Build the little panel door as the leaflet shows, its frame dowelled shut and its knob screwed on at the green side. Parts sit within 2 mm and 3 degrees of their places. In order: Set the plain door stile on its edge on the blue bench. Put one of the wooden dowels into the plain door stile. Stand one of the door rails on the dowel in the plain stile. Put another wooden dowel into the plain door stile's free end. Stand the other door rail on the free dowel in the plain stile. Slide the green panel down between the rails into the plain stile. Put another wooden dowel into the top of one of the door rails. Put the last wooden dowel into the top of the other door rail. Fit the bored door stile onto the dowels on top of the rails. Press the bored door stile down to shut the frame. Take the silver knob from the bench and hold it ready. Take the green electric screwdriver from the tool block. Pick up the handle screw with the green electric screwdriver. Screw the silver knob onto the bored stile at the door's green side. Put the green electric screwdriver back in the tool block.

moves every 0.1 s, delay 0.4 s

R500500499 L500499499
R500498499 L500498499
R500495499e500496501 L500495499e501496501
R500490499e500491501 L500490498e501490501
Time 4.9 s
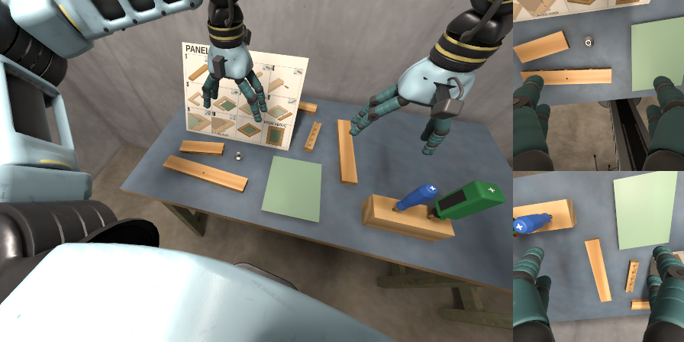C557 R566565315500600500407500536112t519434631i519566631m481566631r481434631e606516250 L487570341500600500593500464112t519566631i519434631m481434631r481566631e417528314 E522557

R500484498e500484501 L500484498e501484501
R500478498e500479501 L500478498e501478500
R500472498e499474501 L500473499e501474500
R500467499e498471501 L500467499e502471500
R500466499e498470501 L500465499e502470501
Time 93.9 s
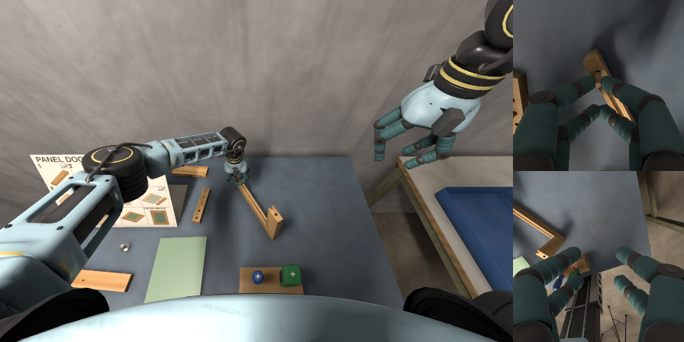C555 R567568308500600500595500468036t519474631i519526631m481526631r481474631e623538262 L481660349500600499600500507003t519509631i519490631m481496630r481507630e433575297 E500555

hold
Lt500494497i500511495m500510495r500490495
L499500499t500498499i500504499m500503499r500497499
L498499499t500501500i500499500m500499500r500501500
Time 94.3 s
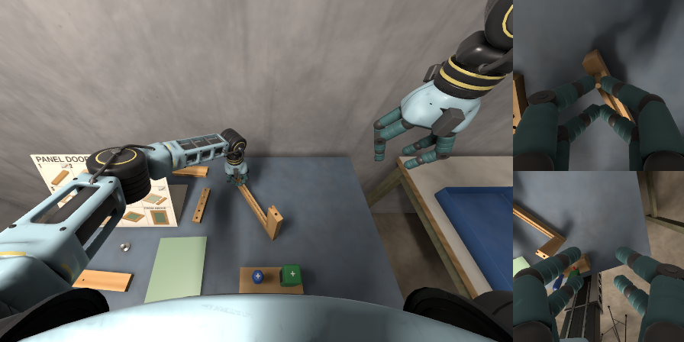C555 R567568308500600500595500468036t519474631i519526631m481526631r481474631e623538262 L481661350500600499600500507003t519509631i519490631m481496630r481507630e434576297 E500555

L498497499t500503500i500497500m500497500r500503500
L498487499t500505500i500495500m500495500r500505500
L497474497t500510500i500490500m500488500r500509500
L490458491500498500500t500508500i500494500r500509500
L481447483500497500500t500505500m500491500
L472439475500495500500t500501500
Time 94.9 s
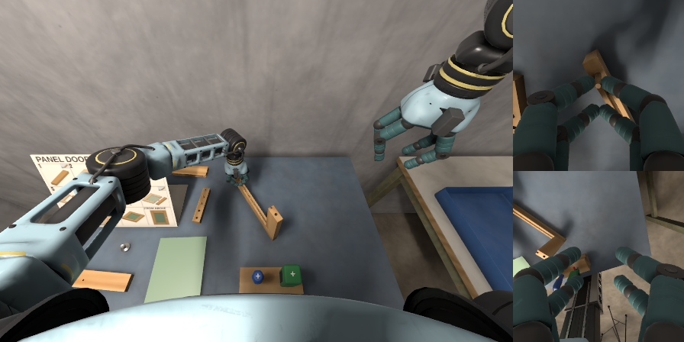C555 R567568308500600500595500468036t519474631i519526631m481526631r481474631e623537262 L481661349500600499600500507006t519511631i519488631m481494631r481509631e434576297 E500555

L465435470500494500500
L462434467499494500500
L461433466499494500500
L461434465499494500500
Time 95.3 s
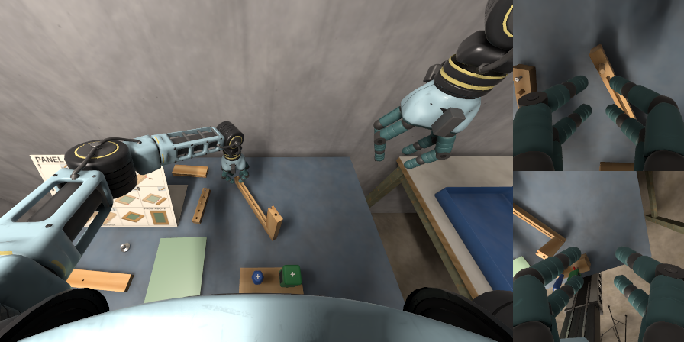C555 R567568308500600500595500468036t519474631i519526631m481526631r481474631e622537262 L478651347500600499600500509022t519519631i519481631m481483631r481517631e426570297 E500555

L461433465499493500500
L461434465499493501500e458470470
L461434465499493501500
L461434465499493501500
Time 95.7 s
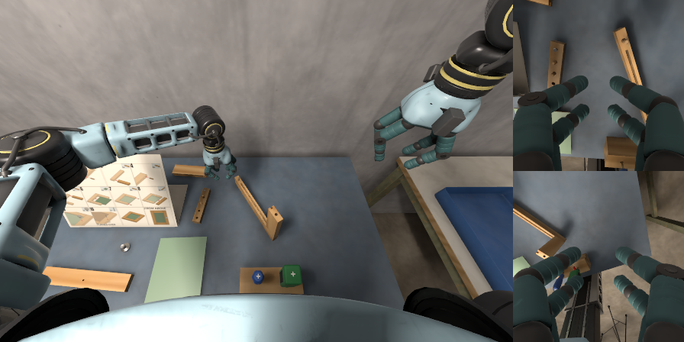C555 R567568308500600500595500468036t519474631i519526631m481526631r481474631e623538262 L468631338500600500599500515022t519519631i519481631m481481631r481519631e408560293 E500555

L462434465499493501500
L462434465499493500500
L462434465499494500500
L461434466499494500500
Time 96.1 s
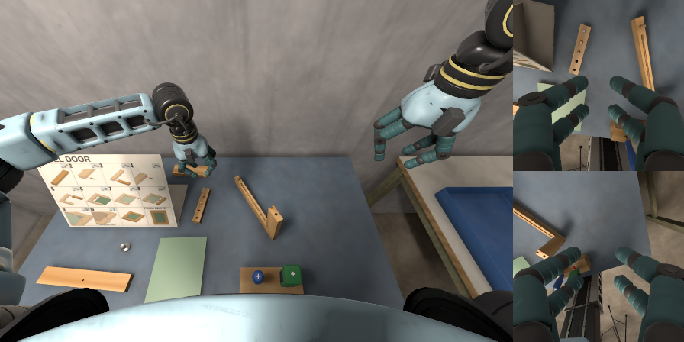C555 R567568308500600500595500468036t519474631i519526631m481526631r481474631e623537262 L456610328500600501598499522022t519519631i519481631m481481631r481519631e394551283 E500555

L462436466499494501500
L467443470499494501500
L473454475
L483470484
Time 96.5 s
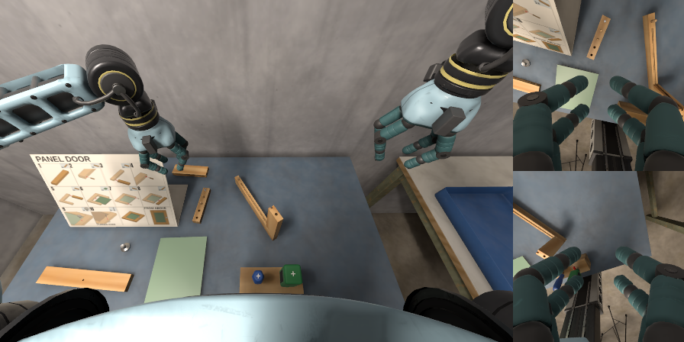C555 R567568308500600500595500468036t519474631i519526631m481526631r481474631e623537262 L445590317501600501596499529022t519519631i519481631m481481631r481519631e384545270 E500555

L491484491
L497493496499499500500
hold
hold
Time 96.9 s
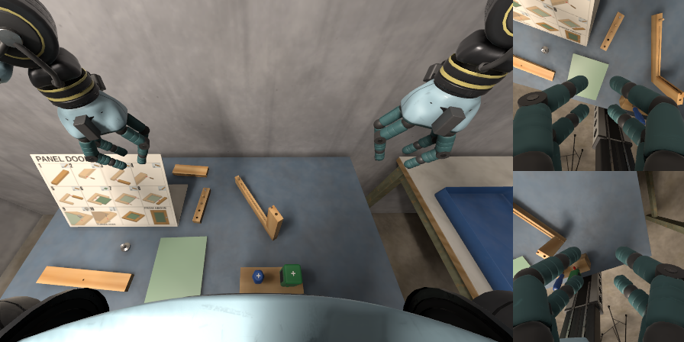C555 R567568309500600500595500468036t519474631i519526631m481526631r481474631e623537262 L434571308500600501594499535022t519519631i519481631m481481631r481519631e380542260 E500555

hold
hold
hold
hold
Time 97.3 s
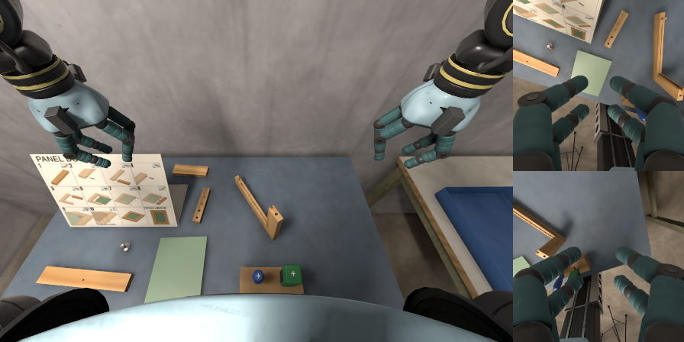C555 R567568309500600500595500468036t519474631i519526631m481526631r481474631e623537262 L432568306500600501593500536022t519519631i519481631m481481631r481519631e379541259 E500555

L501500499
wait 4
B501503506
B501507516
B502513529
B503519540
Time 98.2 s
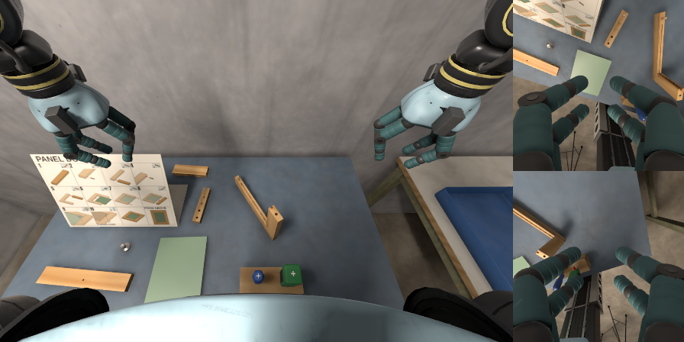C555 R567568309500600500595500468036t519474631i519526631m481526631r481474631e623537262 L432567306500600500593500536022t519519631i519481631m481481631r481519631e379541259 E500555

B504524551
B504528560
L498500498500500500500 B505531568
B505534574
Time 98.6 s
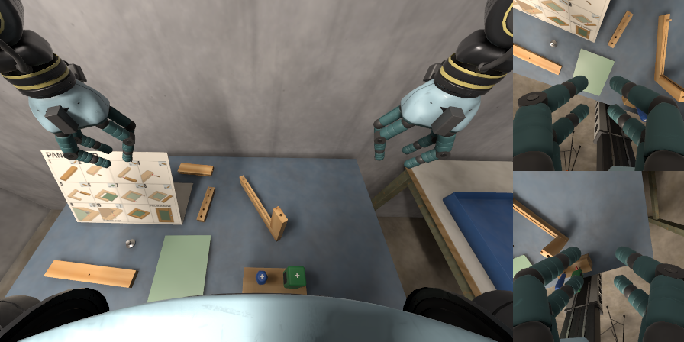C555 R567568309500600500595500468036t519474631i519526631m481526631r481474631e621537262 L432567306500600500593500536022t519519631i519481631m481481631r481519631e377541259 E500555

B505536578
L499499498 B505537580
B505537581
B505537581
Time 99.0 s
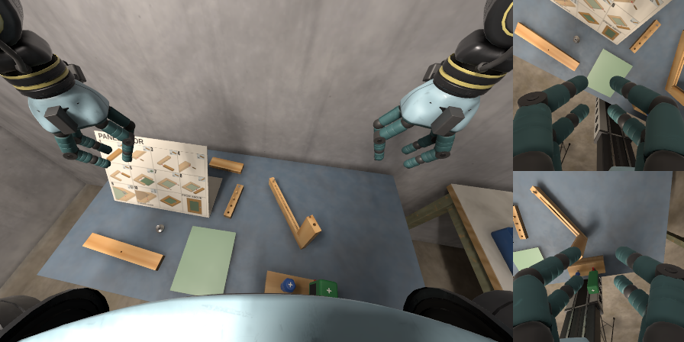C555 R567568308500600500595500468036t519474631i519526631m481526631r481474631e623537262 L432568306500600500593500536022t519519631i519481631m481481631r481519631e379541258 E500555

B505536577
B504533572
B504530565
B504526558
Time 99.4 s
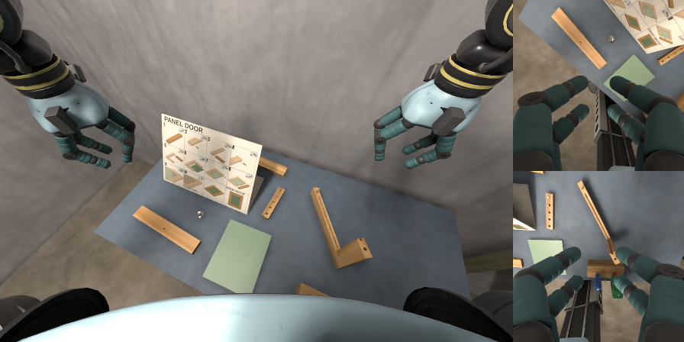C555 R567568308500600500595500468036t519474631i519526631m481526631r481474631e623537262 L432567306500600500593500536022t519519631i519481631m481481631r481519631e379541258 E500555

B504522548
B503517537
B502512525
B501506513
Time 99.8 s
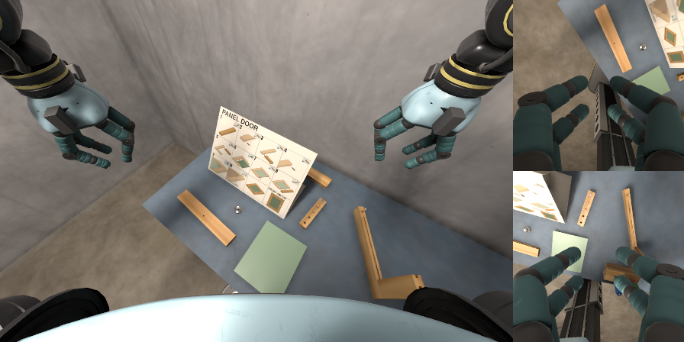C555 R567567308500600500595500468036t519474631i519526631m481526631r481474631e624537262 L433567305500600500593500536022t519519631i519481631m481481631r481519631e380541258 E500555

hold
hold
hold
hold
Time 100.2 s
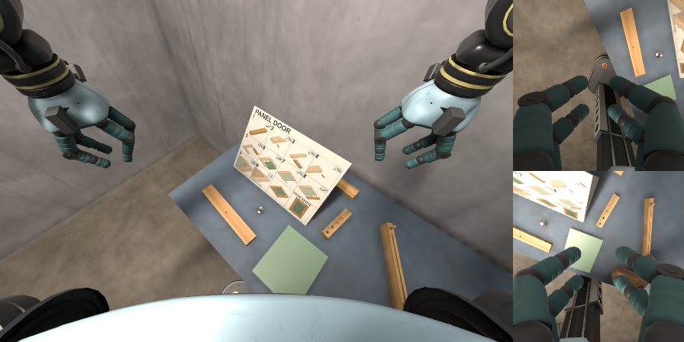C555 R567567308500600500595500468036t519474631i519526631m481526631r481474631e624537262 L433568306500600500593500536022t519519631i519481631m481481631r481519631e380541259 E500555

hold
hold
hold
hold
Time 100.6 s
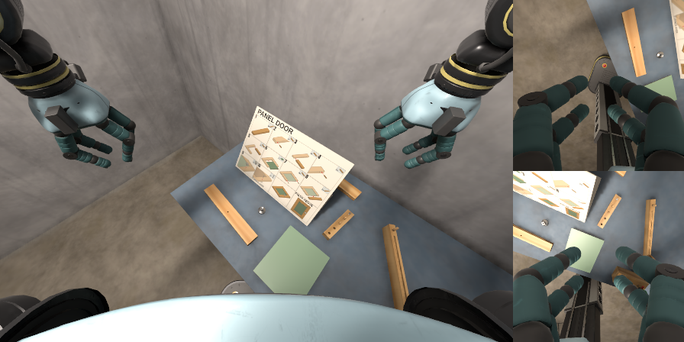C555 R567568309500600500595500468036t519474631i519526631m481526631r481474631e622537262 L432567306500600500593500536022t519519631i519481631m481481631r481519631e379541259 E500555

hold
hold
hold
R501501500500501500500t500499500i500501500m500501500r500499500
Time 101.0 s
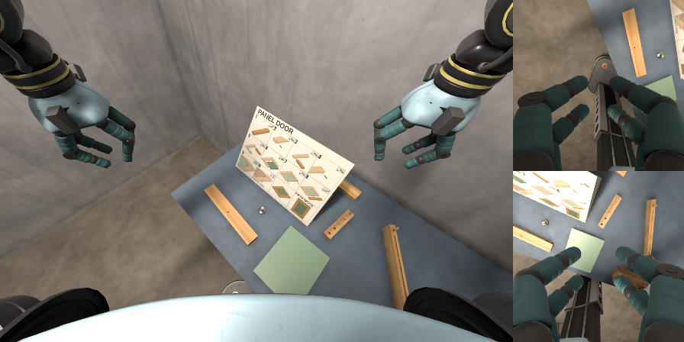C555 R567568309500600500595500468036t519474631i519526631m481526631r481474631e623537262 L433567306500600500593500536022t519519631i519481631m481481631r481519631e379541259 E500555

R506511506500508500500t500487500i500513500m500513500r500487500
R514524513500517500500t500482500i500518500m500518500r500481500
R523540522500528500500t500484500
R530552529500536500500m500510500
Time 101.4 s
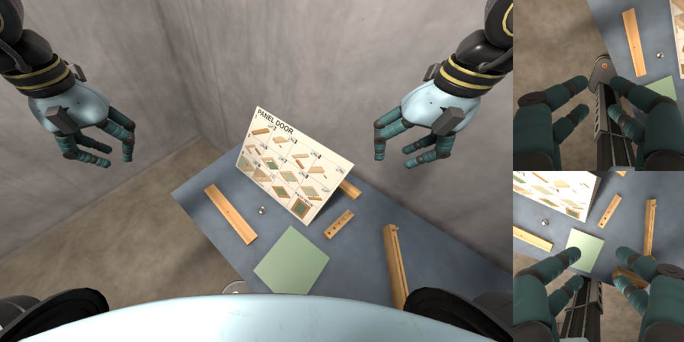C555 R567568309500600500595500468036t519474631i519526631m481526631r481474631e623537262 L432567306500600500593500536022t519519631i519481631m481481631r481519631e379541259 E500555

R533559533501541500500
R535562534501543500500i500502500
R536563535501544499500
R537564535501544499500
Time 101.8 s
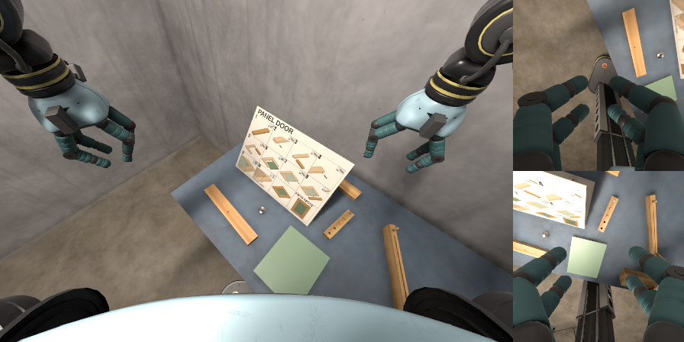C555 R571575313500600500587500450068t518457631i519541631m481541631r481458631e624540261 L432567306500600500593500536022t519519631i519481631m481481631r481519631e379541259 E500555

R536564535501545499500
R536564535501545499500e493508516
R536564536501545499500
R536564536502545499500
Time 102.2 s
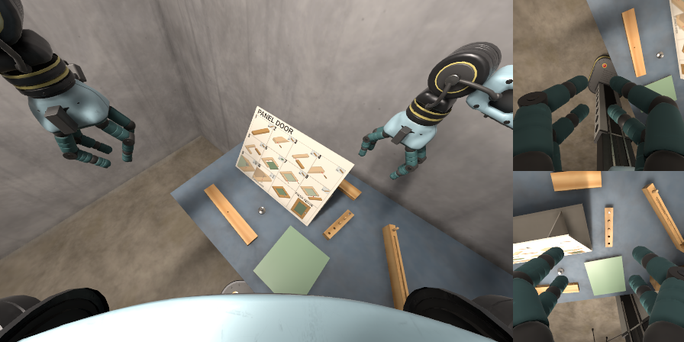C555 R582595325499600499556500417072t518456631i519544631m481544631r481455631e624545261 L432567306500600500593500536022t519519631i519481631m481481631r481519631e379541259 E500555

R533566533502545499500
R529570528502546499500
R522574521501546499500
R515577513501546499500
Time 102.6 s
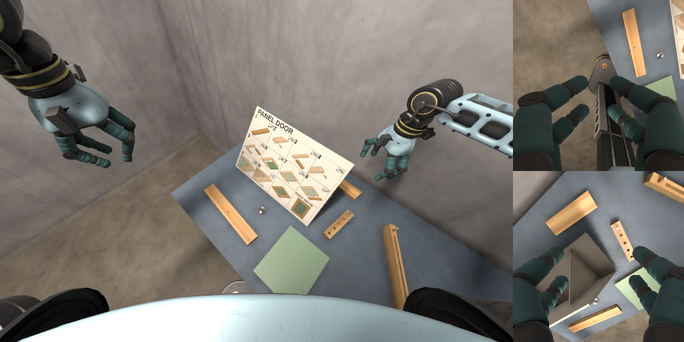C555 R593615336499600499511499401072t518456631i519544631m481544631r481455631e622548266 L432567306500600500593500536022t519519631i519481631m481481631r481519631e379541259 E500555

R508578507501544499500
R503577503502540499500
R501568500502530499500
R500555499501519499500
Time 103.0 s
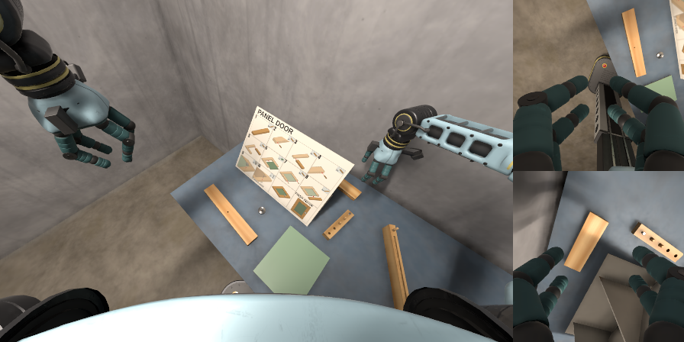C555 R601637345499600499463498407072t518456631i519544631m481544631r481455631e617554274 L432567306500600500593500536022t519519631i519481631m481481631r481519631e379541259 E500555

R499536499501510500500
R499519499
hold
hold
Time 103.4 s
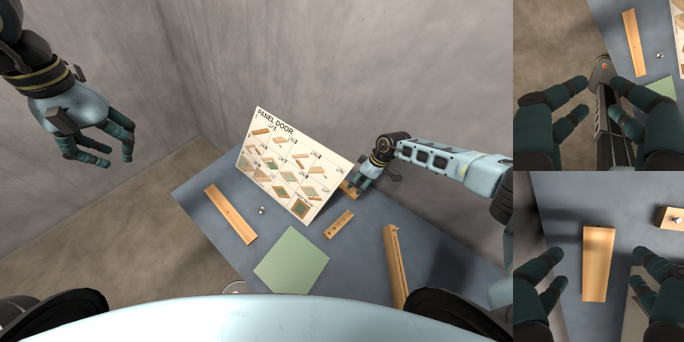C555 R603660347500600499429499429072t518456631i519544631m481544631r481455631e611564281 L432567306500600500593500536022t519519631i519481631m481481631r481519631e379541259 E500555

hold
hold
R500505499t500504500i500496500m500495500r500505500
R500512499
